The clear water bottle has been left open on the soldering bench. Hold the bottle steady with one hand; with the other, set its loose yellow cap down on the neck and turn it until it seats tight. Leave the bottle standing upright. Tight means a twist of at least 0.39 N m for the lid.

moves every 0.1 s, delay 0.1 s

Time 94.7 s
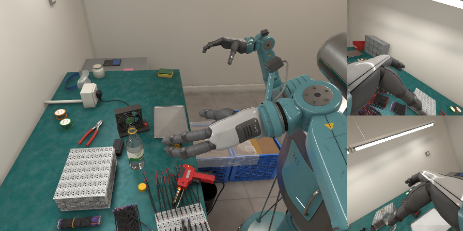C540 R547599462435528429424480561096t515488623i521606624m504606625e629657478 L508578332431546556564501577096t515512623i521394624m504394625e564582258

hold
R499503500e496504499 L499503500e493511503
R498510500e489514498 L498511500e480532508
R497519500500500499500e484524497 L497521500500500499500e471550513
R497526500e483530495 L496528500e469557517
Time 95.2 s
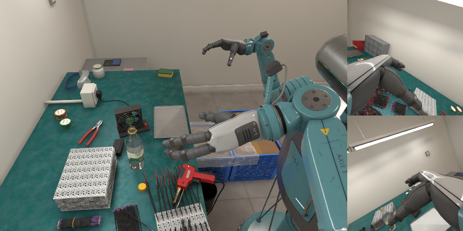C540 R547602462435528429424480562096t515488623i521606624m504606625e627659478 L508581332432546556564501577096t515512623i521394624m504394625e561588260

R499527500e485532493 L498528500e472555518
R501524500e487529494 L500524500e479541512
R501521500e488526497 L500521500e488524504
R501519500e486525498 L502519500e493513498
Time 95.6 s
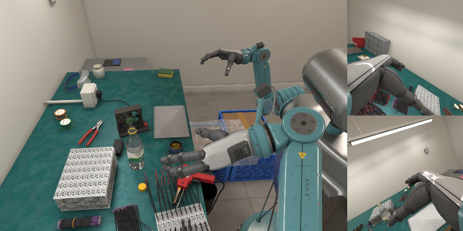C540 R546613462436529429424481562096t515488623i521606624m504606625e621672475 L507592332432547556564500577096t515512623i521394624m504394625e550610266

R502515500e485521501 L503514500e495508497
R503507500500500501500e486514503 L503506500500500501500e497502499
L503500501
hold
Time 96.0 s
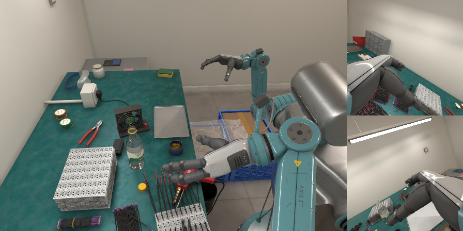C540 R547618462435528429424480562096t515488623i521606624m504606625e615680475 L508597332431546556564501577096t515512623i521394624m504394625e547614265

hold
hold
hold
hold
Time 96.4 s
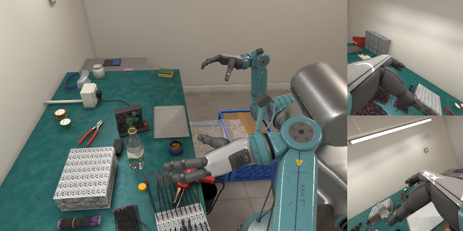C540 R547618462435528429424480562096t515488623i521606624m504606625e615681475 L509596332431546556564501577096t515512623i521394624m504394625e548613265

Ri501500500
Rm501500500
Ri502500500m502500500
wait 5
Re495501499
Re483504498
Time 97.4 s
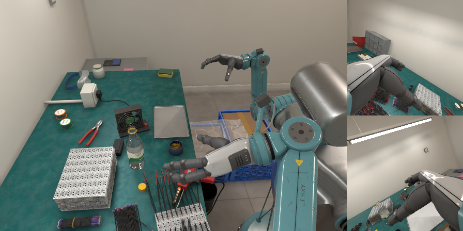C540 R547618462435528429424480562096t515488623i523606624m506606625e615681475 L509597332431546556564501577096t515512623i521394624m504394625e547613265

Re473505498
Re468504498
Re468502497
Re468500496
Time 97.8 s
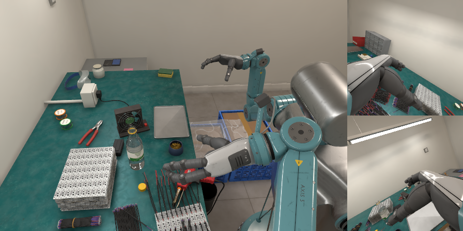C540 R547618462435528429424480562096t515488623i523606624m506606625e605682475 L509597332431546556564501577096t515512623i521394624m504394625e547613265

Re468499496
Re468497496
R499500500t500501500i501495501m500498500e468495496
R490499504503499499500t500507501i501490501m500493500e472492498 L498503499500501500500
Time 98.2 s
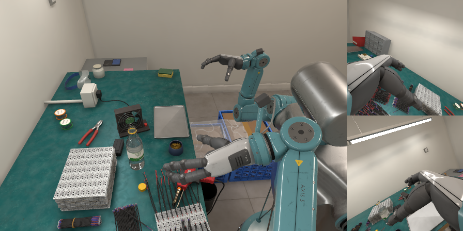C540 R547618462435528429424480562096t515488623i523606624m506606625e592682473 L509597332431546556564501577096t515512623i521394624m504394625e548613265

R477498508508498498500t500512501i500486501m500488500e484490503 L494507499500503500500e504504491
R460497504512498497500t500515501i500488500m500488500e493489507 L489512500500505500500e507505485
R448498495515498497500t500513500i500489500m500488500 L486514500500507500500e507510484
R442501482515498497500t500512500i500489500m500488500 L483516500501507500500e505516485
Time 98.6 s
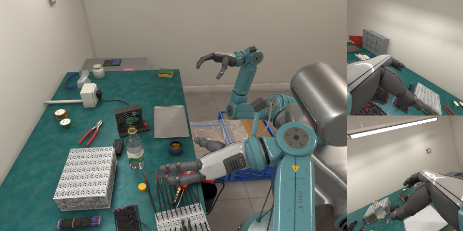C540 R538617464438536431422476558079t515499624i524591626m506595625e584678474 L506599332433546559566501575096t515512623i521394624m504394625e549615262

R442504470515498497500t500513500i500489500m501488500 L483518499501507500500
R445506461514498498500t500506500i500495500m501489500 L485519499500508500500
R449507456513498498500t500504500i500496500m500495500e489481508 L486519498500508501500
R454510452512498498500t500503500m500496500e485478506 L487520498501507501500e505525489
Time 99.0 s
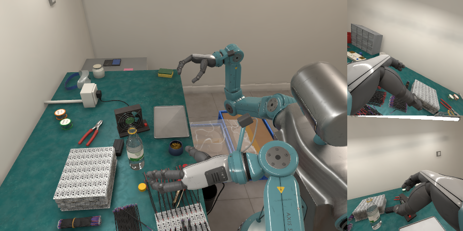C540 R515619454443554438418469549052t515513624i524579626m507581625e582672478 L500606333440546566574500567096t515512623i521394624m504394625e551622256

R458511449511499498500i500497500e480476504 L489521498501507500500e505526491
R464514445511499499500t500499500i500499500m500499500e474478499 L490521498501508500500e507523490
R469516442511498499500t500501500e466483489 L490522497500508500500
R476519440511497498500e462488482 L491522498500507500500
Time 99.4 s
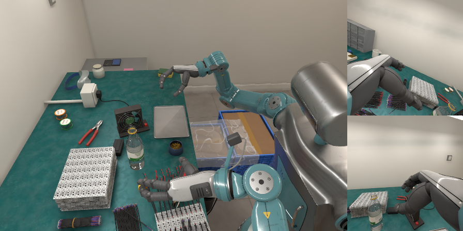C540 R497624434446566447416465541047t515515624i524577626m507578625e574662480 L495615332448545572581500559096t515512623i521394624m504394625e553632252

R481522438512497498500e459494472 L491521498501507501500
R488526438513497498500e460500465 L489521498501508501500
R494528437514497497500e462502460 L487521498501508500500
R499532440515499495500e465500459 L487521499500507500500
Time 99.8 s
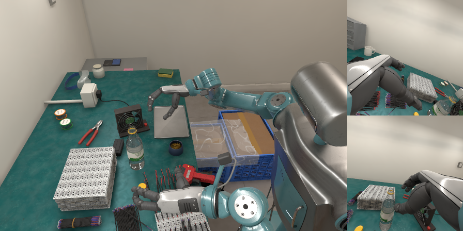C540 R489632413450575457414462533047t515516624i524577626m506578625e557659469 L492623332454544577586501551096t515512623i521394624m504394625e557639247

R501535443516500494500e467488462 L487520499500507500500
R493538447516505491500e466474462 L487520499501508500500
R480539452515510487500e466464455 L487520499501508500500
R474537461511516485500e471466449 L487520499501507501500
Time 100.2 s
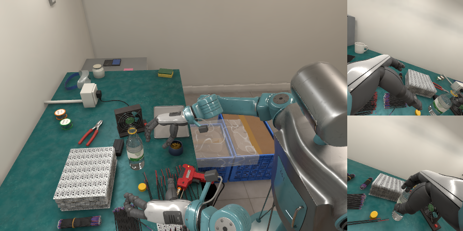C540 R487649387458588477410464525046t515516624i524577626m506578625e542654453 L486632332464544583592500540096t515512623i521394624m504394625e560644246

R475535472506521485500e478474449 L487520499500507501500
R480533484502524485500e485481455 L487520499500508500500
R485530492500525486500e490484461 L486520499500508500500
R489527496498526487500e494486464 L487519499501508500500
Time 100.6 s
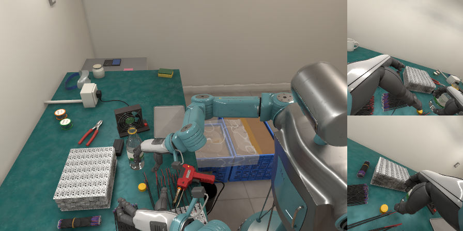C540 R478664375475597497414479546046t515516624i524577626m506578625e532642432 L481641332474543586596501529096t515512623i521394624m504394625e561648245

R489527496498526488500e497489464 L487520500501507500500
R490524497498523489500e498488466 L488518499500506500500
R492521498499519491500e500488470 L490515499500505500500
R494514499499514493500e501491476 L493510499500504500500
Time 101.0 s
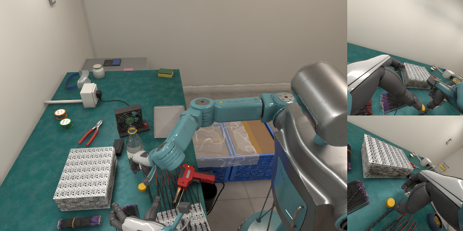C540 R474675374493600501434495575046t515516624i524577626m506578625e530637417 L476649331483543589598500519096t515512623i521394624m504394625e561650246

R496509499499509496500e500495482 L495507500500503500500
R497505500499505498500e500496491 L497504500
Re500496497
R500500500500500500500
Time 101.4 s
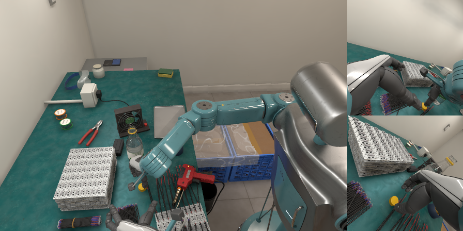C540 R472679373500600500446500584046t515516624i524577626m506578625e531634410 L474652331487543589599500514096t515512623i521394624m504394625e560650247

hold
hold
hold
hold
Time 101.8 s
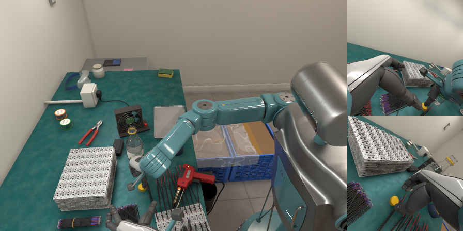C540 R472679373500600500446500584046t515516624i524577626m506578625e531634410 L474652331487543589599500514096t515512623i521394624m504394625e560650247

R501509501e500500502
R502519501e500502503
R502526501
R502527501
